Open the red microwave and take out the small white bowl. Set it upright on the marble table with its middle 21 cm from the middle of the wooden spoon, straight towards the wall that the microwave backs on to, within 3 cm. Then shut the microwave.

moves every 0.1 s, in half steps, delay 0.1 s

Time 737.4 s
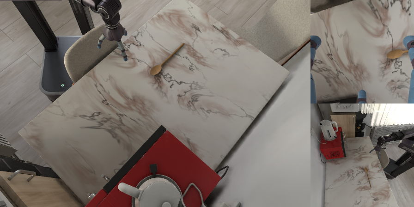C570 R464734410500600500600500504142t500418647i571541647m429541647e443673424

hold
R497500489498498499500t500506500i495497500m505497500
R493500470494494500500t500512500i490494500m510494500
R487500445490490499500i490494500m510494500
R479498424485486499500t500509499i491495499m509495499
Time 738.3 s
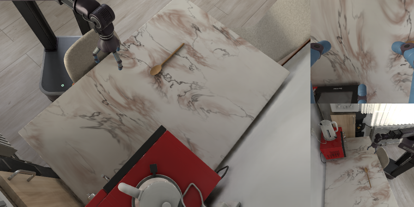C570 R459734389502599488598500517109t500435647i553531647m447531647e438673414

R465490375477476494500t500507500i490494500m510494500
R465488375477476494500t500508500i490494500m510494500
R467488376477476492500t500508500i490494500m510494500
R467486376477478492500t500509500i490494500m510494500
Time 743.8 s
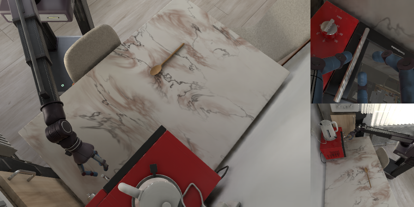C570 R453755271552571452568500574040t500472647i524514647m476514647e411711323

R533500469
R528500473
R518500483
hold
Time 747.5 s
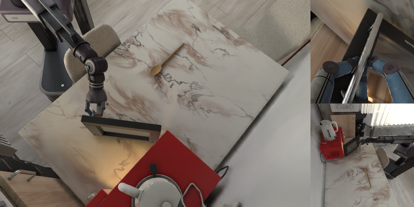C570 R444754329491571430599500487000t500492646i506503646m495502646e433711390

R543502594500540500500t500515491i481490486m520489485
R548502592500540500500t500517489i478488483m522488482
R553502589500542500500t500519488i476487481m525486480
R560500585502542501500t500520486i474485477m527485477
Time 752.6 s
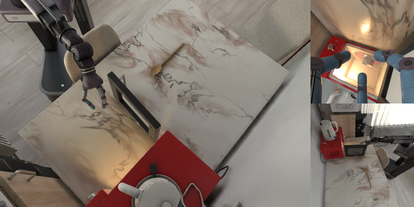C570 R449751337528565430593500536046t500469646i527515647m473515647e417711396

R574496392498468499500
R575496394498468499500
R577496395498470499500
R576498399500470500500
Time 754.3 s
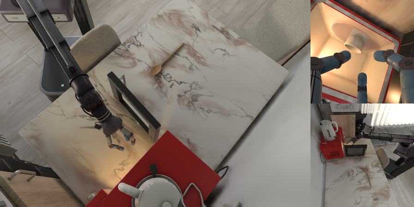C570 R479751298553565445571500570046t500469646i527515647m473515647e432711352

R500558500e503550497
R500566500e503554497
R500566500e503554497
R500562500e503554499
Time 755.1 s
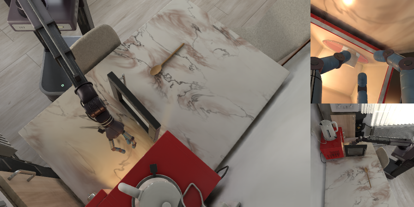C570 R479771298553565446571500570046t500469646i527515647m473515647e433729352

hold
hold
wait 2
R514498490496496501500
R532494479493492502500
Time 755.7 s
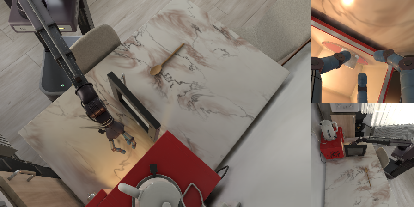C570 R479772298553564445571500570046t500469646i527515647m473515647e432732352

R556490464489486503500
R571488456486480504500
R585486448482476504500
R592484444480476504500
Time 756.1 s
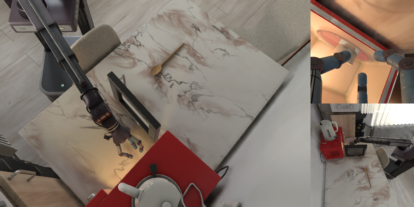C570 R489770291557562446564507576046t500469646i527515647m473515647e439732346

R589484447482476503500
R579486452484480503500
R559488462487484502500
R543490472489488501500
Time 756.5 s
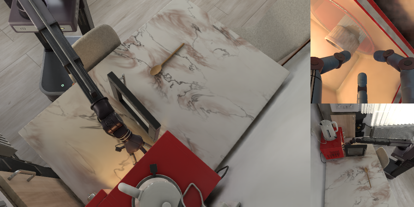C570 R505768282563557448553517583046t500469646i527515647m473515647e450732335

R524494485
hold
hold
hold
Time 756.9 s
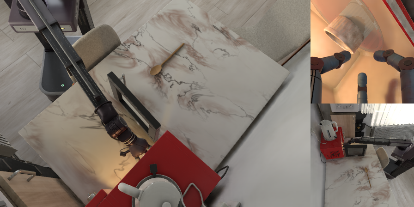C570 R509767279565556449550520584046t500469646i527515647m473515647e455732331

R515500486t500502500i498499500m503498500
R535500471t500505500i496497500m505497500
R551502460
R554506457501500503500t500502500i497498499m503498499
R545512464504500506500t500508498i489494496m511494496
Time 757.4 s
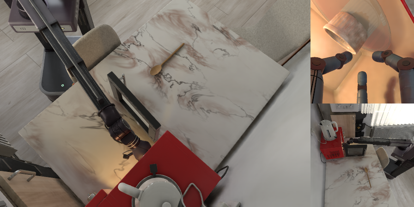C570 R514767275565556449550520584038t500473646i524513647m477513647e459732327

R535520471508500509500t500502499i497499499m503498499
R525524481509500511500t500506498i493496498m508496497
R520526483509500511500t500497501i504503502m495503502
R517526487508500513500
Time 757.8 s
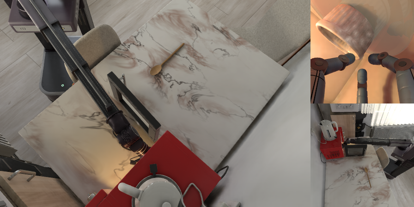C570 R521770270562561451549519585026t500478645i518510645m483510645e468732320

R515522488509500511500i505503502
R509514490
hold
hold
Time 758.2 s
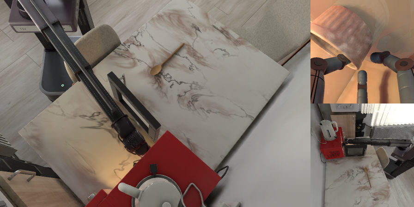C570 R524774268558567454547518586034t500475646i521513646m479512647e473732316

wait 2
Rt500504500i496497500m504497500
hold
Rt500504500m504497500
Rt500504500i496498500m505498500
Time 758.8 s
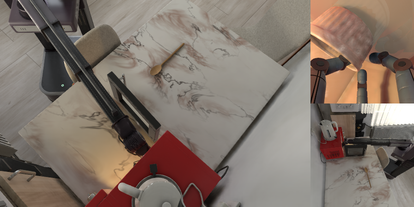C570 R524774268558567454547518586027t500478646i519511647m481510647e473733316

Rt500504500i496498500m505498500
Rt500504500i496498500m505498500
Rt500504500i496498500m505497500
Rt500499500i496498500m505497500
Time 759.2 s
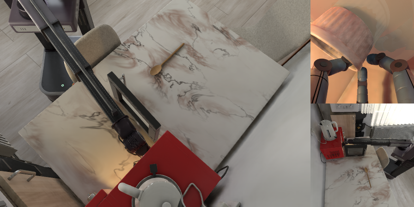C570 R524774268558567454547518586018t500482647i515508647m486508647e473733316

Ri496498500m505497500
Ri495497500m505497500
Ri495497500m505497500
Ri495497500m505497500
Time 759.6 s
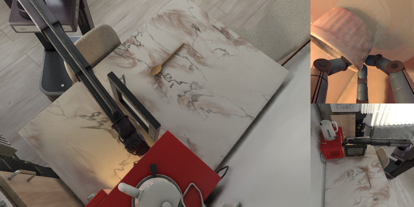C570 R524774268558567454547518586011t500481647i510506647m492505647e473733316

Ri495497500
Rt500501500i498499499m502499499
Rt500507497i491495494m509495494
Rt500502500i496498499m503499499
Rt500502501
Rt500507497i488494493m512495493
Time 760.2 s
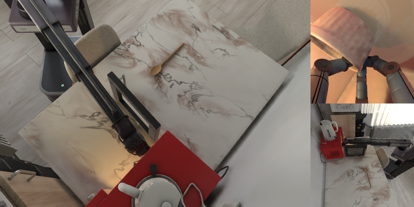C570 R524774268558567454547518586005t500483646i507503647m494502647e473733316

R500500500t500516492i478488483m523488483
Rt500522487i472484475m529484474
R499496502t500520488m528486475
R497488503497500497500t500520488i472485476m529486475
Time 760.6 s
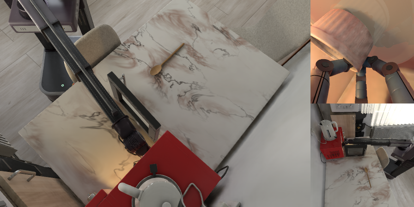C570 R524774268558567454547518586000t500485645i505502646m495500646e473733316

R494482504494500492500m529486476
R492476506491500489500
R492474506489500488500
R492474506489500488500
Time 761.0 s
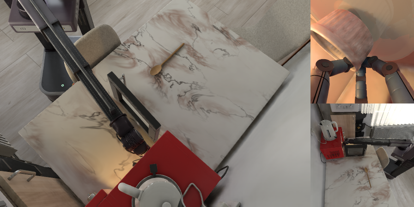C570 R523771268561563452548518586000t500485645i505502646m496499646e471732317

R494478504490500491500
hold
hold
hold
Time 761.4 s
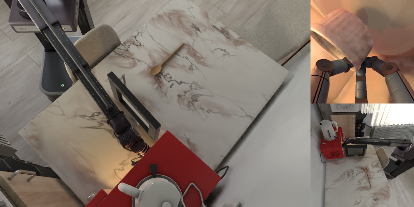C570 R522768269564558449549520585000t500485645i505502646m496499646e468732320

hold
R485498514
R467498529
R444498549500502500500
R427498562500504500500
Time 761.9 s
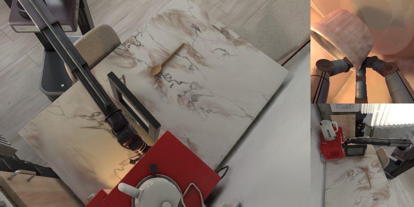C570 R519768272564557449549520585000t500485645i505502646m496499646e466732322

R414500577500504500500
R403500584500504500500
R399500589500504500500
R397502588499506502500
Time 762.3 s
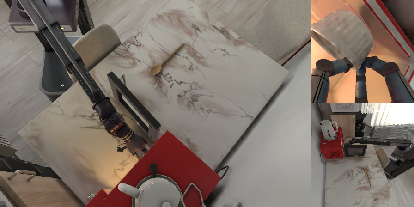C570 R503767285563557448552520583000t500485645i505502646m496499646e452732336

R397506588501508503500
R399510591503512505500
R400512591504514506500
R402512592504516506500
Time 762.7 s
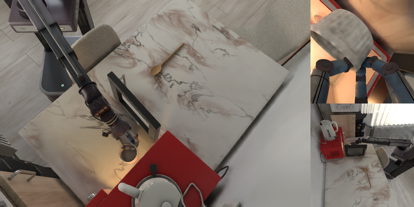C570 R485769301559559445556520581000t500485645i505502646m496499646e436732353

R402512592504520506500
R404512595506522506500
R407512598506526506500
R409512598506528506500
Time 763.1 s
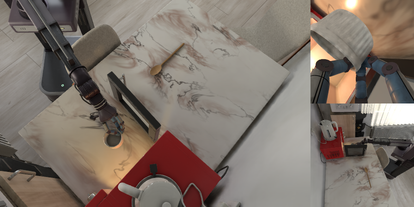C570 R467771318550563440565519574000t500485645i505502646m496499646e423732373

R410512601505530504500
R414510602505532504500
R420508608503534503500
R427504613503536503500
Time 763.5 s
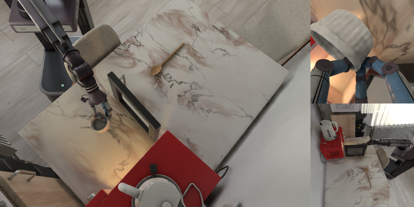C570 R449773338535566433579518559000t500485645i505502646m496499646e412733399

R439502621501538503500
R455500624502540501500
R485498628500538500500
R515500627500534500500
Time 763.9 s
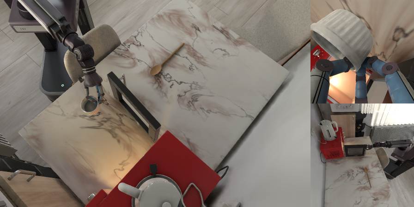C570 R440773357520567428589518542000t500485645i505502646m496499646e410732416

R547500621500526500500
R571502610500520500500
R592502598502512501500
R604502587
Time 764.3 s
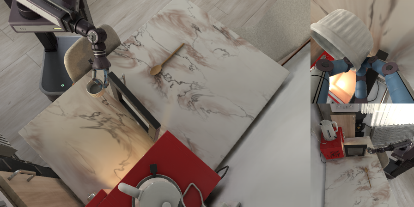C570 R448773379508567426595518527000t500485645i505502646m496499646e420732436

R614502575
R620502565502498501500
R626502552502496501500
R627502542502494501500
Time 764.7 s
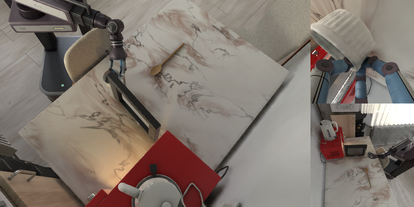C570 R469773392508567426595518526000t500485645i505502646m496499646e438732446

R630502534500492500500
R632502529500490500500
R634502523502490501500
R633500518502490501500
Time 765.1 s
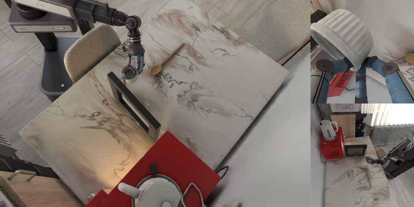C570 R492774398511567427594518530000t500485645i505502646m496499646e459732450

R632500514502490501500
R633500512500488500500
R634500508500488500500
R635500506500488500500
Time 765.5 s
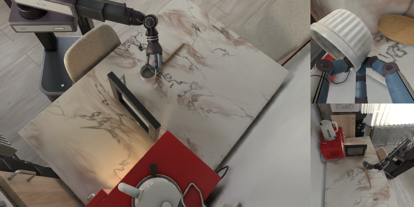C570 R516774401515568428591518536000t500485645i505502646m496499646e480732451

R635500505500488500500
R636500503500488500500
R634500502500488500500
R634500502500488500500
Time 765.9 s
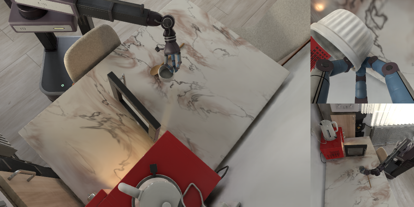C570 R541774401520568429589518543000t500485645i505502646m496499646e501732450

R632500501500488500500
R630500501500486500500
R618500499500488500500
R601498500500490500500
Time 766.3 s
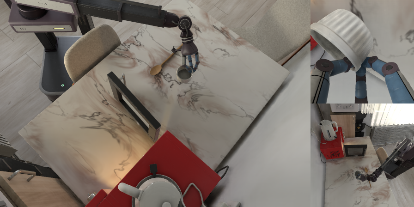C570 R565774402525568431585518549000t500485645i505502646m496499646e522732449

R578498498500492500500
R557498500
R532498500
R513498500500498500500
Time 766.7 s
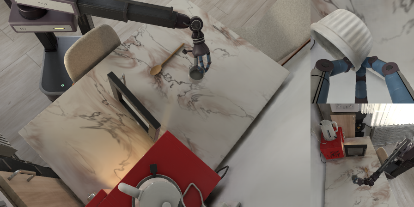C570 R579774402528568433583518553000t500485645i505502646m495499646e536732448

hold
hold
hold
R499500502
R499510502e499512502
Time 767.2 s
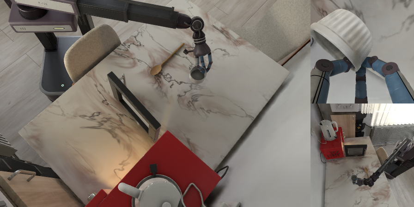C570 R580774402529568433583518554000t500485645i505502646m496499646e537732448

R500526500e499528502
R500544500e501542498
R500556500e501552498
R498556499e500554500
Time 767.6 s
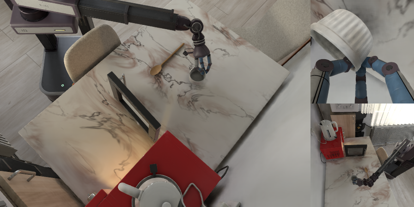C570 R580779402529568433582518554000t500485645i505502646m496499646e537736448

R498546499e499548502
R498526499e499530502
Re499512502
hold
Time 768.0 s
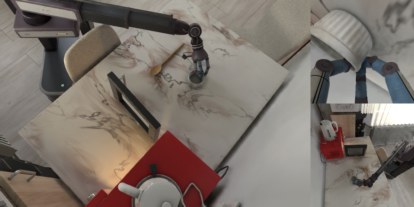C570 R580787402529568433582518554000t500485645i505502646m496500646e537745448

hold
R500500500
hold
Rt500517491i476487481m525488481
Rt500508496i489494493m511495493
R502500501t500499500i501500500m499500500
Rt500499500
R504500501t500499500i501501500m499501500
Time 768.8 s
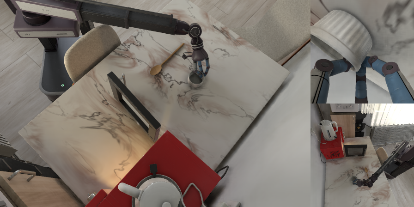C570 R580787402529568433582518554002t500484646i506502646m495500646e537745448

R503500503t500499499i501501499m499501499
R505500504t500496499i504502499m497502499
Rt500489500i512507500m488509500
Rt500487501m487510501
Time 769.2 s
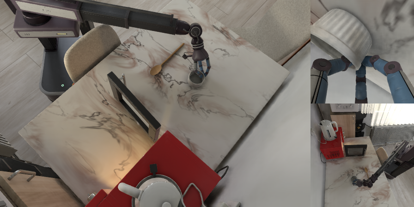C570 R580787402529568433582518554008t500481645i508504646m493501646e538745448

Rt500492501i509506501
Rt500499500
Rt500504500i502502500m498502500
Rt500505501
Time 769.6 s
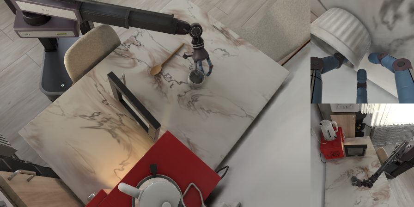C570 R581787402529568433582518554033t500470646i519510647m481510647e538745448

R500494500t500505501
R500480500e500480500
R500460500t500502500e499464502
R500442500e497450503
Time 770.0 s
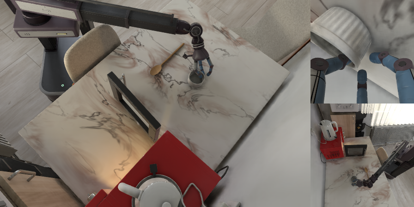C570 R581786402529568433582518554030t500476647i520511647m480511647e538744448

R500432500e496446505
R500432500e496446505
R498434499e497446503
R498438499e497446501
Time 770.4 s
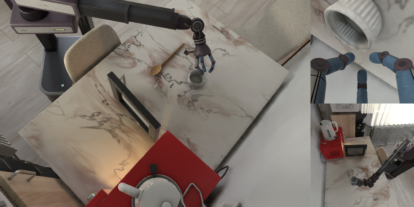C570 R581775402529567432583518553030t500477647i520511647m480511647e538734449

R500444500e501446498
R500454500e504448495
hold
hold
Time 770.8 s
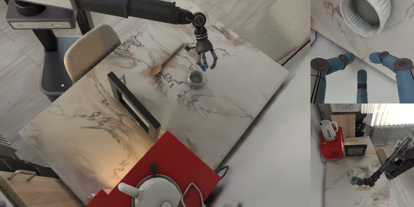C570 R581766402529568432583518553030t500477647i520511647m480511647e538724449

hold
hold
hold
R484498492501506498500
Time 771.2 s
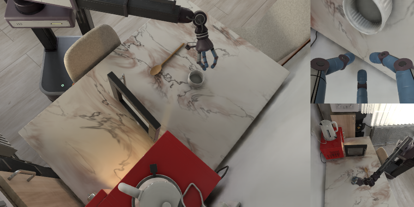C570 R581765402529568433582518554030t500477647i520511647m480511647e538723448

R464500482501514498500
R438500471501522496500
R420500463504528495500
R403502455504534495500
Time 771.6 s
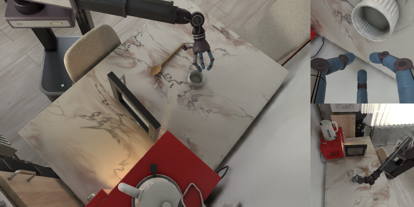C570 R573765399524568431587516546030t500477647i520511647m480511647e535723447

R392502450504538495500
R385502447502542494500
R383500445503542492500
R383500445503542492500
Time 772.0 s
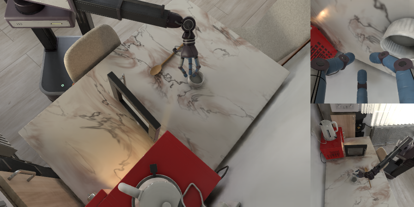C570 R551765389508569428597511522030t500477647i520511647m480511647e522723439

R383502445503542492500
R383502445502544494500
R383502445500544494500
R383500445500542494500
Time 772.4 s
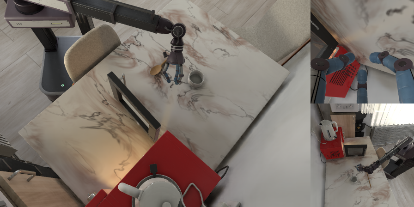C570 R532766380494570429600507499030t500477647i520511647m480511647e513723433

R383502445500542494500
R385502447500542494500
R389502447500540494500
R401500450500534494500
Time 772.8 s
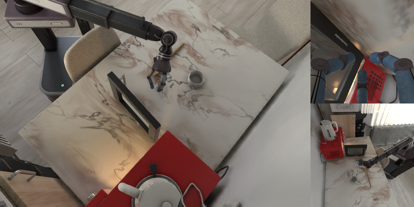C570 R511766370479570432596503473030t500477647i520511647m480511647e502723423

R414500453499526496500
R428500455499516497500
R440500457498508499500
R445500455
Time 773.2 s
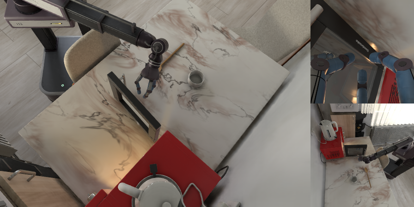C570 R496766362471571436591500459030t500477647i520511647m480511647e492722413

R447500455
R444500454500490500500
R440500453500480500500
R438498452500474500500
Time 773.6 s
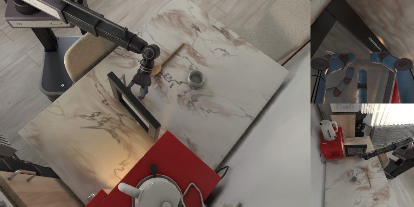C570 R486766354473571435592500461030t500477647i520511647m480511647e483723407

R439498448500470500500t500499500
R446498446500470500500
R451498444500468500500
R454498441500468500500
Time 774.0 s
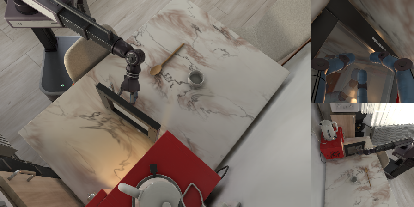C570 R476766344485571431598500478030t500477647i520511647m480511647e467723402

R457498438500468500500
R462498435500470500500
R465498434500470500500
R470498431500470500500
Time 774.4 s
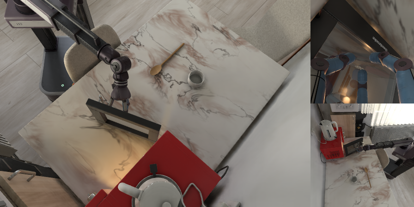C570 R469766333498571429600500498030t500477646i520511647m481511646e453723394

R474500431500468500500
R479500428500468500500
R484498427500468500500
R489498425500470500500
